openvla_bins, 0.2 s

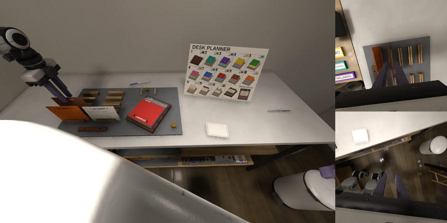R 406 155 275, 0 62 78, 91 32 -25, 30. L -499 -70 570, 0 63 78, -2 -78 63, 27. Base. Head 24 52. Camera 1343, 0 -62 -78

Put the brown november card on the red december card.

128 128 128 128 128 128 60 128 132 133 128 128 128 55 128 128 128 128 128
